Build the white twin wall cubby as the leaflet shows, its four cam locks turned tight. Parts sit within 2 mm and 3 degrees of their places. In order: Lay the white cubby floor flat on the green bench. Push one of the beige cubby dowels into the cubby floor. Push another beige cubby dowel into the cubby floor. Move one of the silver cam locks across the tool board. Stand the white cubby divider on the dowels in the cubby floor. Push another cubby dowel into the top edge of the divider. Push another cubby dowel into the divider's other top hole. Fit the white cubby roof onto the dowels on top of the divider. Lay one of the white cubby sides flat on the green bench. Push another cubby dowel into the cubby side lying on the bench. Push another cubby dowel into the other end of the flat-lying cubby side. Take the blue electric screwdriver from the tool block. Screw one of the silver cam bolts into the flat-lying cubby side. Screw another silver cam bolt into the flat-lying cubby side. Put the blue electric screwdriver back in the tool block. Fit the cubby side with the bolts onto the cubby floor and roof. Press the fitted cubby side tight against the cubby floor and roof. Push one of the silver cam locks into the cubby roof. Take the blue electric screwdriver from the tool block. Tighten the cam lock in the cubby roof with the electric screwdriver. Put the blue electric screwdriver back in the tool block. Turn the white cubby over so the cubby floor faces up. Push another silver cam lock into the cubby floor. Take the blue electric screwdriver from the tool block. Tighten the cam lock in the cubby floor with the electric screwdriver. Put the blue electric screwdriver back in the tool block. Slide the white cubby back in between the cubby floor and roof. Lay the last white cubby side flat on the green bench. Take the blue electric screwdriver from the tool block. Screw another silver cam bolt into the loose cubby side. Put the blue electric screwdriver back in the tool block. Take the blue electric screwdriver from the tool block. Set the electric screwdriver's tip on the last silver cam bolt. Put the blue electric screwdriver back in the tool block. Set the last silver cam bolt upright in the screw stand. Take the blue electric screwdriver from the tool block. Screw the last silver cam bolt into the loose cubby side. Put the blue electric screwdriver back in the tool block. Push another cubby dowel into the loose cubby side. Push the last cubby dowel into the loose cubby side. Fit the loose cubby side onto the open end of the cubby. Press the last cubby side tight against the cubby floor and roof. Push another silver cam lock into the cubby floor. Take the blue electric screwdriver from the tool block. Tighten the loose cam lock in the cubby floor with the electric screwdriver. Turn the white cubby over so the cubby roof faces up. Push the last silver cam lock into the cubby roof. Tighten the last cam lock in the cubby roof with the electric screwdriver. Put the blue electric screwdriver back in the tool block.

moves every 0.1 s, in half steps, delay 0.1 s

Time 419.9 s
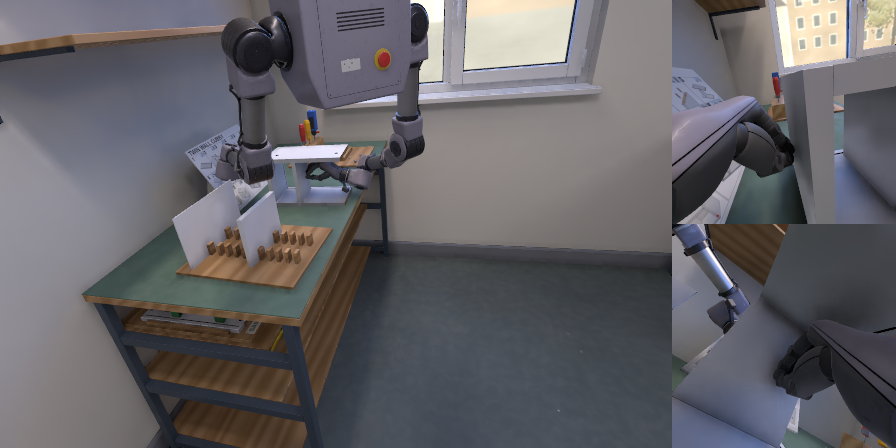C528 R455630607409535522466406508000t512540623i520543622m505546622r489549621l471553610e547589545 L418628612557576531494542409000t513463623i520453624m505450624r489449622l463412609e429582510

R504498500i499487493 L496502505
R514496497 L484502507
R524498495 L474500506i500496500
R531500493 L469500507i500497500
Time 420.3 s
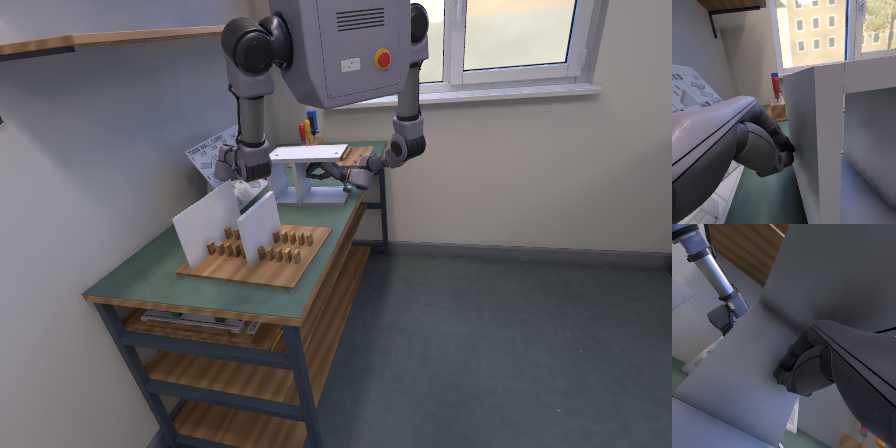C528 R457629607409534522467406508000t512544623i520547624m505550624r489551621l471553610e549589544 L416629613559575530494542409000t514462624i520452625m505450624r489449622l463412609e426580513

R532500491i499483491 L471500507i500497500
R527500492 L471500507i500497500
R519500495 L479498504i500497500
R512502498 L488500504i500497500
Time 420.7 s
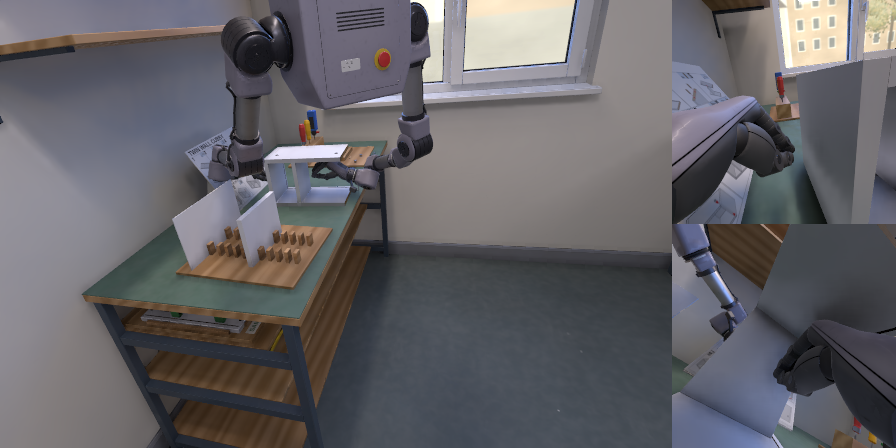C528 R464629605409534522467406508000t512544623i520546624m505550624r489551621l471553610e554589543 L410629614559575530494542409000t514462624i520452625m505450624r489449622l463412609e421577516

Rt507528485i499488494m500493497 Lt501497499i500497500
R501500498t505520490i499492496m500496498 L497500501i500497500
Rt504512495i500497499m500498500 Li500497500
R500500500t503504498i500501501m500501501 Li500497500
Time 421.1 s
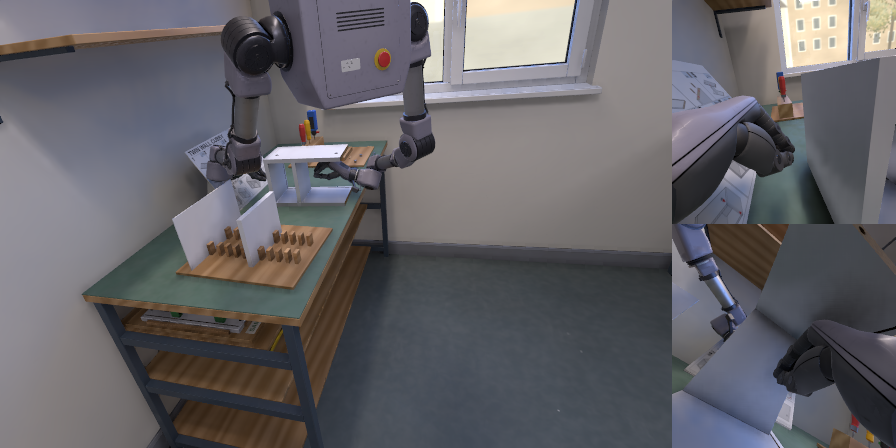C528 R465629605409534522467406508000t512543623i520547624m505550624r489551621l471553610e554589542 L409629614559575530494542409000t514462623i520452625m505450624r489449622l463412609e420577516

Rt502500499i500503501m500502501 Li500497500
Ri500503501m500502501 Li500497500
Ri500501500 Li500497500
Li500497500
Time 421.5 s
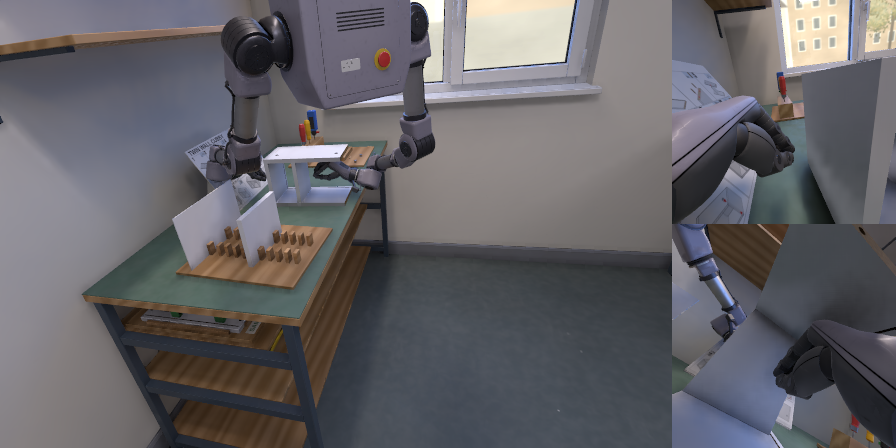C528 R465629605409534522467406508000t512540623i520548625m505552626r489551621l471553610e554589543 L409629614559575530494542409000t514462623i520452625m505450624r489449622l463412609e420577516

Ri500505501m500499500 Lt501496499i500497500
Rt501497501i501514504m500497497r500499500 Li500498500
Rt500485503i503529505m500489484r501492492l501495497
Rt498465503i504541503m500487465r501483472l503484485
Rt501456500i505546496m500494457r500487454l503480465
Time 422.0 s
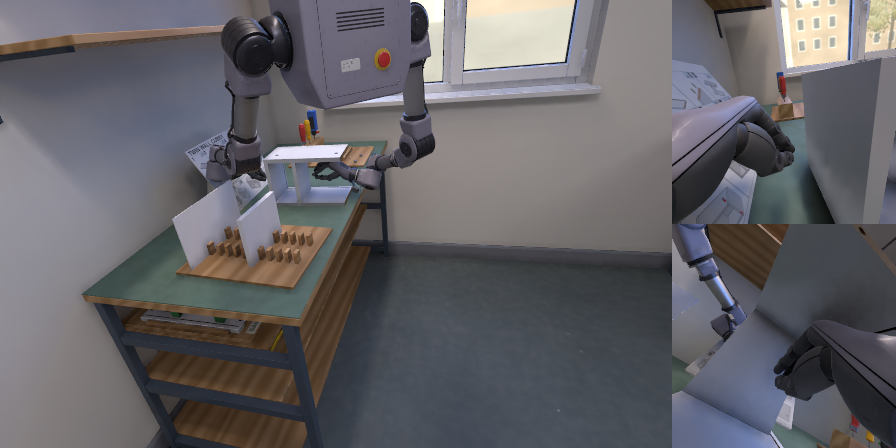C528 R465629605409534522467406508008t513532625i522566629m505544616r489545617l471549608e554589543 L409629614559575530494542409000t514462623i520452625m505450624r489449622l463412609e420577516

Rt502463498m500503467r499497457l501490458
Rm500505484l499500468
Rt501489497m500502495
Rm500501498r500502497
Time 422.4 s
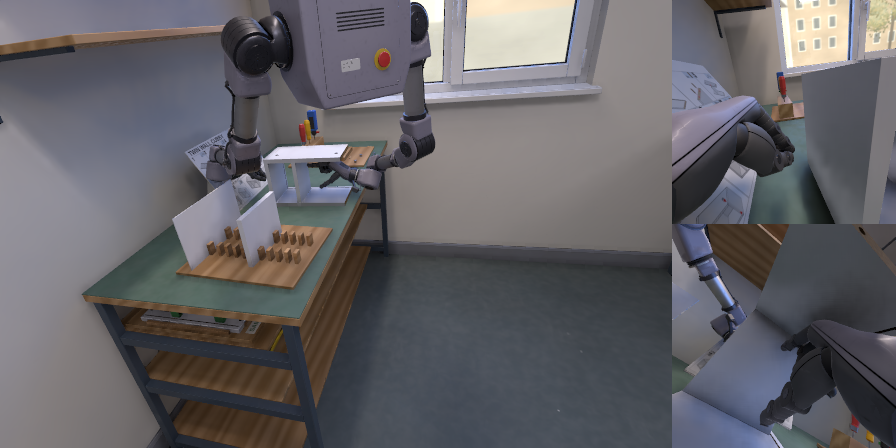C528 R465629605409534522467406508066t514491624i525601626m505543576r489538569l474535563e554589543 L409629614559575530494542409000t514462623i520452625m505450624r489449622l463412609e420577516

Rm500500499r500502497l500502497
Rt501499500
Rt501501501i500504499r500501499 Lt501497499i500497500
Rt501501501 Li500497500
Li500497500
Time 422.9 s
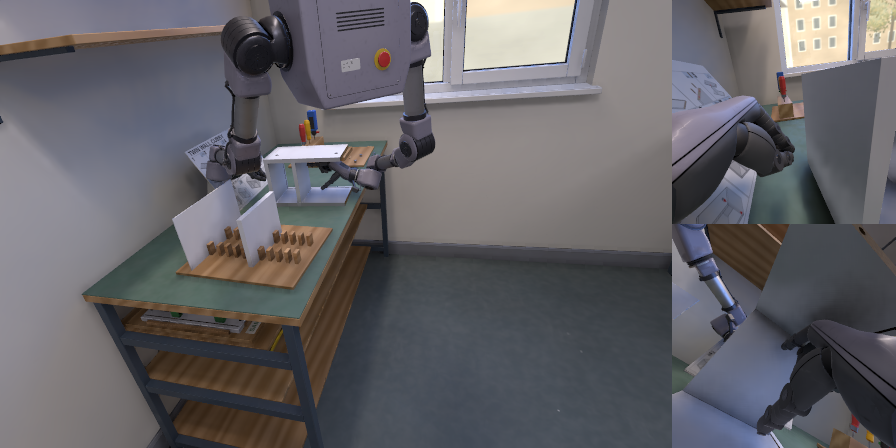C528 R465629605409534522467406508071t515487623i526602625m505544575r489540566l473538559e554589543 L409629614559575530494542409000t514462623i520452625m505450624r489449622l463412609e420577516

R502500505501500498500t500502501i500498501 L500494500i500498500
R516500535504504491500t500504501i499494501 L500462500i500498500
R532502569508508482500t500508501i499491500 L502426501
R541500590510510476500t500511501i499490500 L502408501
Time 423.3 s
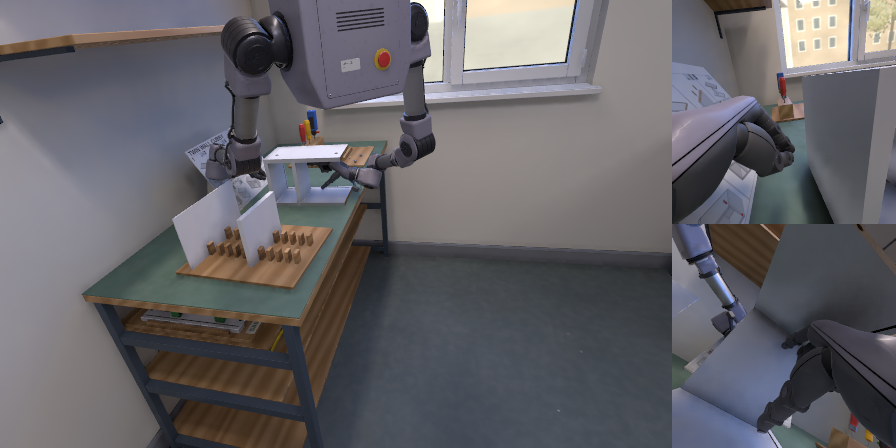C528 R467630610411538525463408507067t515490624i525599626m505544575r489540566l473538559e557588546 L409623614559575530494542409000t514462623i520452625m505450624r489449622l463412609e422579514

R541494590509510478500t500512500i499490497 L502406501
R531480588510510480500t500509500i499490493 L500406500
R519466584509506482500i499490489 L500410500
R508446579509500482500t500502496i500490486 L500408500
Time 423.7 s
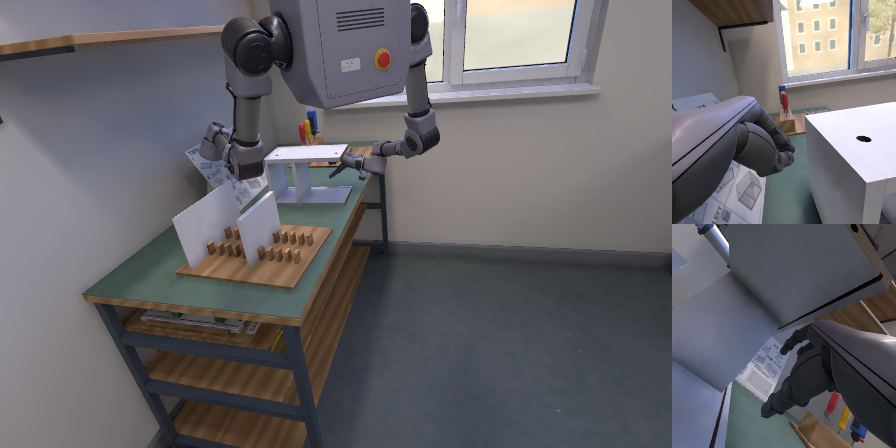C528 R474627629419549533449414503045t515504625i524585621m505544575r489540566l473538559e562586556 L409603614559575530494542409000t514462623i520452625m505450624r489449622l463412609e423580512

R500432569508494482500t500505493i499490491 L499412502
R493424558507490483500t500508488i499490495 L499446502
R491416553508488482500t500509486i499490499
R495412550508490482500t500510490i499495500
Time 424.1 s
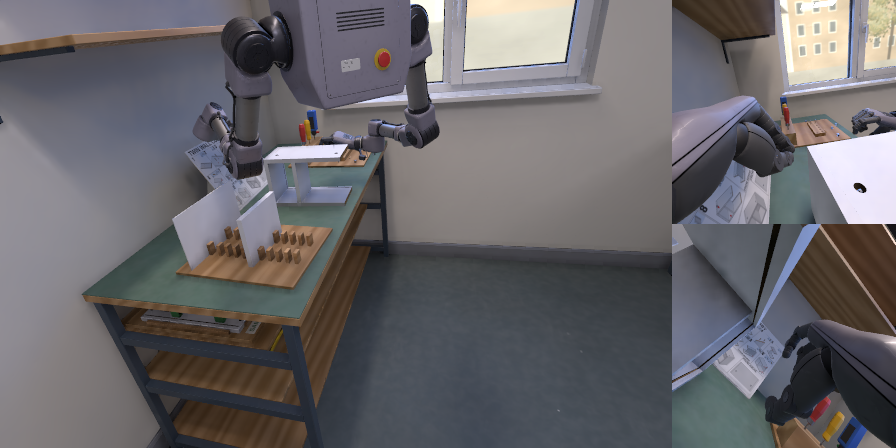C528 R474613644424557532439421495032t515511616i523572610m505544575r489540566l473538559e562583565 L409589614558575530494541409000t514462623i520452625m505450624r489449622l463412609e422579513

R500410548506494481500t500510495i500495500
R504414547506500481500t500511499
R509412547508506482500t500506500
R510412543507508483500
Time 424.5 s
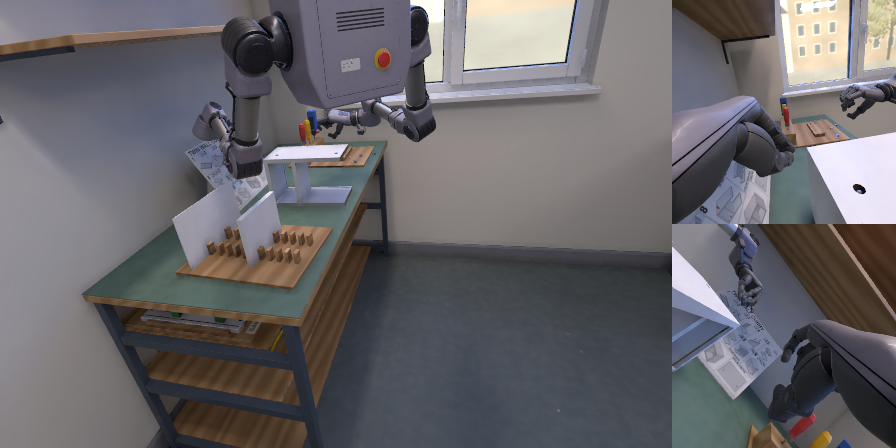C528 R475594654432566533428432489017t515523609i523566610m505544575r489540566l473538559e561580573 L409589614559575530494542409000t514462623i520452625m505450624r489449622l463412609e422579513

R513408542508512486500t500501500
R516412539507514488500t500501500
R516418535506514490500
R509448521t500502499i500497499m500500499r500500499
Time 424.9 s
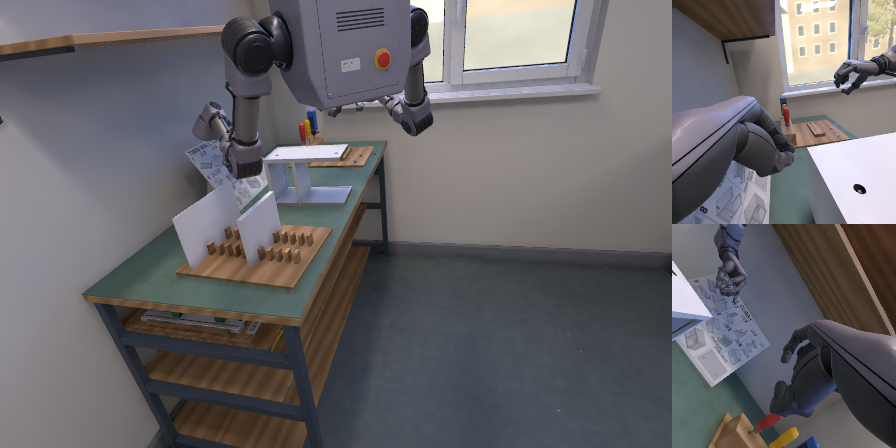C528 R478575664443571542420440492014t516525609i523566610m505544575r489540566l473538559e561576579 L409589614559575530494542409000t514462623i520452625m505450624r489449622l463412609e422579513

R501484507t500501500i500501500r500500499
Rt500501500i500501500r500500501
Rr500500501
hold
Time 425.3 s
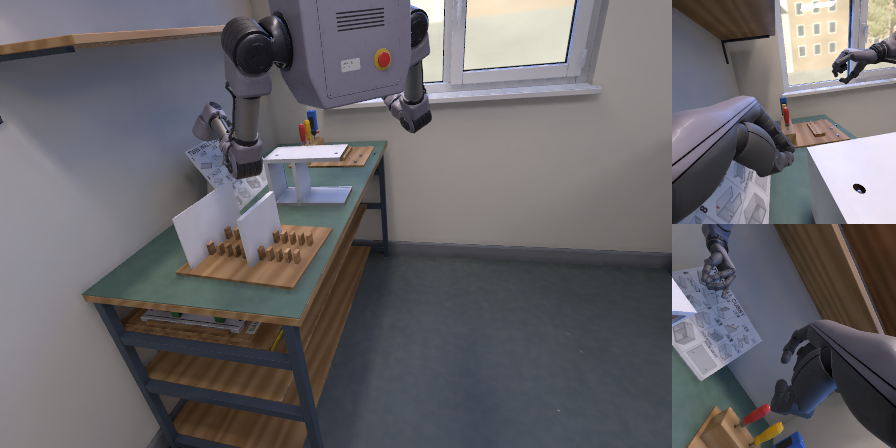C528 R479571665445571544419441493013t516526609i523566609m505544574r489540566l473538559e560576580 L409589614559575530494542409000t514462623i520452625m505450624r489449622l463412609e422579513

hold
hold
R500502500
hold
hold
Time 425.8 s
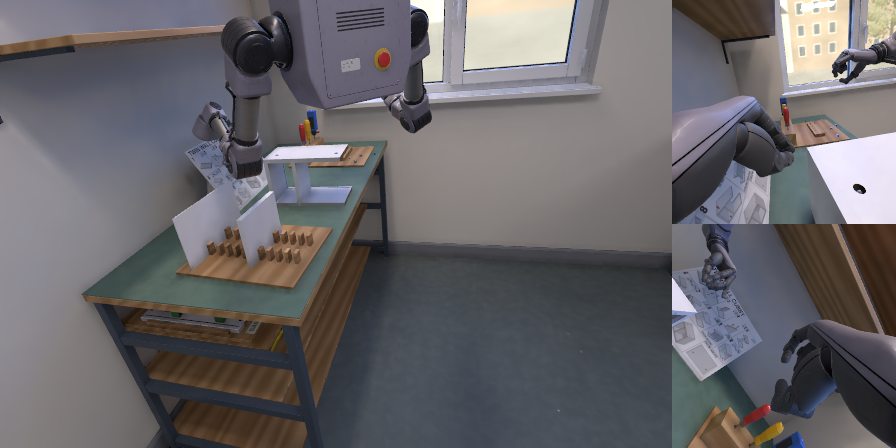C528 R479571665444571544420441493013t516527609i523566609m505544574r489540566l473538559e560576580 L409589614559575530494542409000t514462623i520452625m505450624r489449622l463412609e422579513

hold
B500497503
B499489513
L502500501 B499476528
B499463543
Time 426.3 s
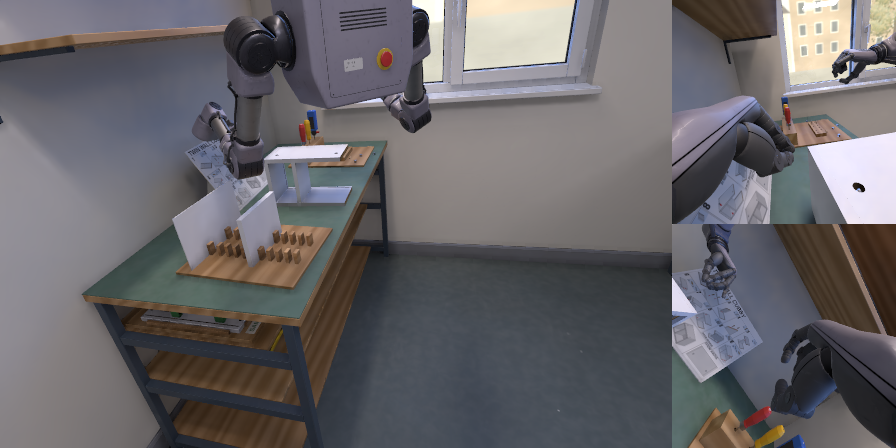C528 R476571666443571541420441490013t516527609i523566609m505544574r489540566l473538559e561576585 L408589612557575533497542409000t514462623i520452625m505450624r489449622l463412609e425579511

B500453554
B500445563
B500439570
B500436574
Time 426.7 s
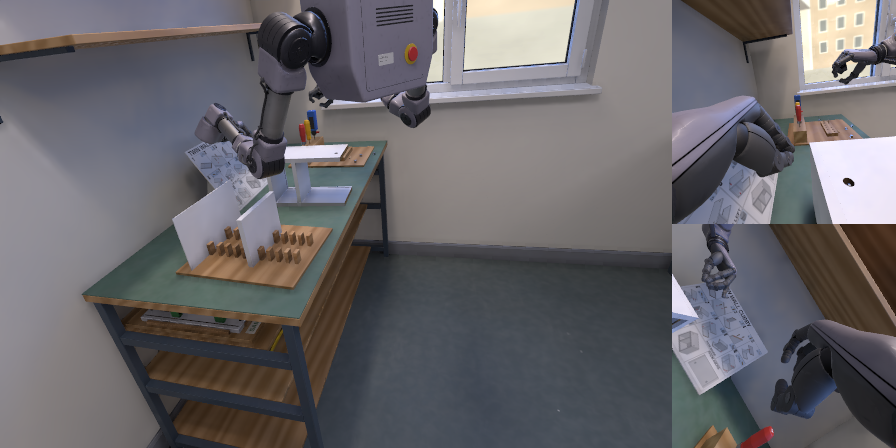C528 R466571671436571530423441476013t516527609i523566609m505544574r489540566l473538559e564576606 L409589606551575543514542410000t514462623i520452625m505450624r489449622l463412609e444579509

B501436574
B501440570
B500445565
B500453554
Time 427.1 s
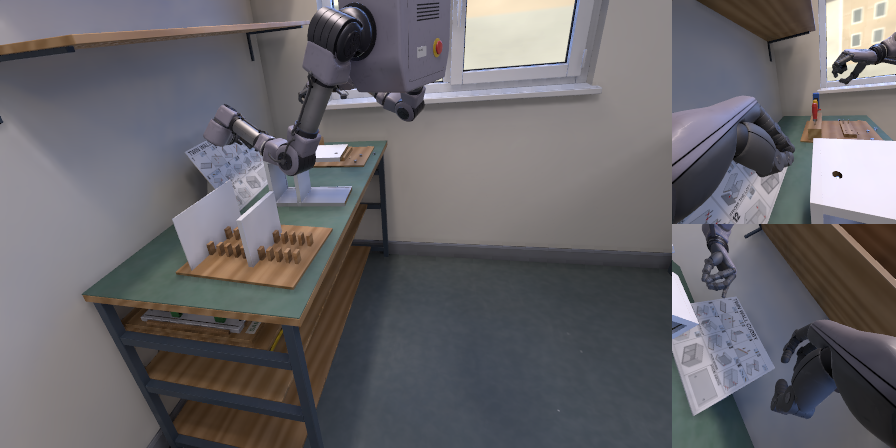C528 R453571674431571517430441460013t516527609i523566609m505544574r489540566l473538559e563576630 L411589598541575552532542415000t514462623i520452625m505450624r489449622l463412609e465579511

B500463543
R498500499 B499476528
R497500497 B499489514
hold
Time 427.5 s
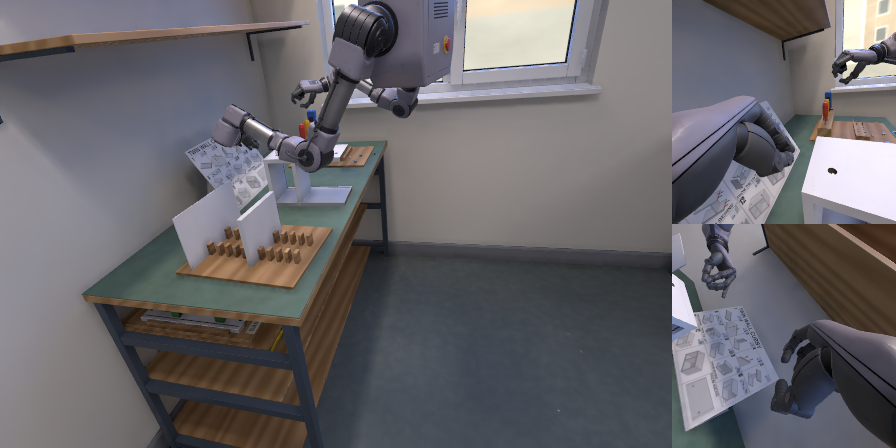C528 R447571674430571510434441454013t516527609i523566609m505544574r489540566l473538559e560576641 L412589595536575556540542418000t514462623i520452625m505450624r489449622l463412609e474579513

hold
hold
hold
hold
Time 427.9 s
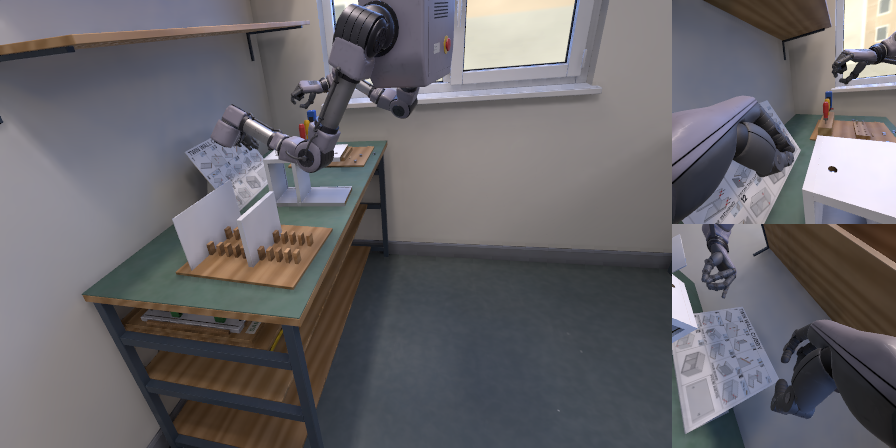C528 R447571674430571510434441454013t516527609i523566609m505544574r489540566l473538559e560576641 L412589594536575556540542418000t514462623i520452625m505450624r489449622l463412609e474579513

hold
R530524517494510493500
R559550535490518487500
R574562541489522485500
R571562542489522485500
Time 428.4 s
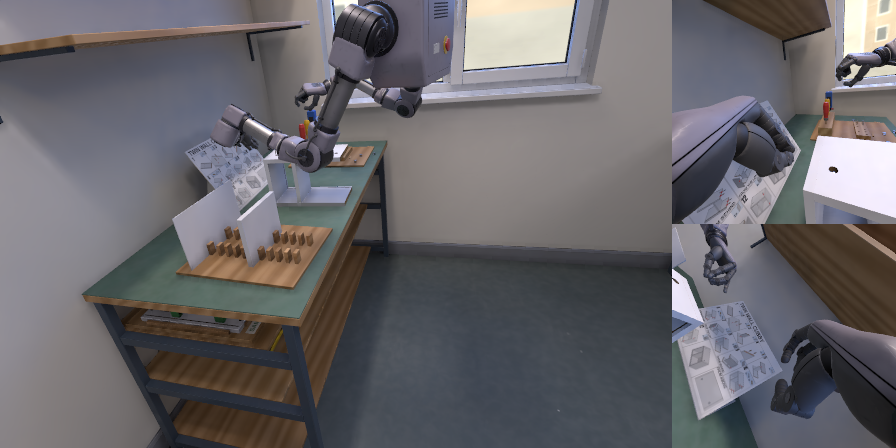C528 R455578679436576512426443463013t516527609i523566609m505544574r489540566l473538559e572575642 L412589594536575556540542418000t514462623i520452625m505450624r489449622l463412609e474579513

R569560542489522485500
R571560542487522484500 Lt501496499
R571560542488524482500 Li500498500
R569560542490524483500 Li500498500
